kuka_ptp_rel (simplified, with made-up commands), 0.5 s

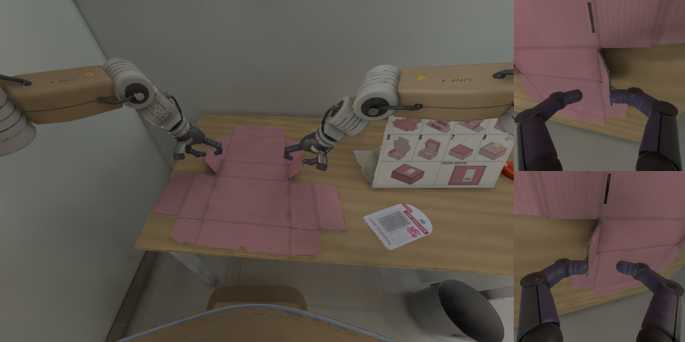R joints 107 23 -115 88 -49 4 71, 518 -137 75, 30 28 -91, 0 95 30, 34, tips 0 -22 126, 0 29 131. L joints 100 25 -105 72 -56 12 44, 547 162 75, 24 -33 -91, 18 94 -30, 33, tips 0 21 126, 0 -29 131. Torso joints 438. Base. Head 0 49. Camera 104 0 504, 65 0 -76, 0 -100 0

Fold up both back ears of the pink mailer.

R: PTP_REL {A1 -7.00, A2 -0.46, A3 3.24, A4 -2.95, A5 12.55, A6 1.26, A7 -3.31}
R: GRIP(39.5)
R: SET_thumb({thumb_x 0.0, thumb_y -8.2, thumb_z 3.4})
L: PTP_REL {A1 -7.22, A2 -0.61, A3 5.85, A4 -1.40, A5 8.57, A6 4.62, A7 -1.58}
L: GRIP(40.0)
L: SET_thumb({thumb_x 0.0, thumb_y 9.2, thumb_z 4.1})
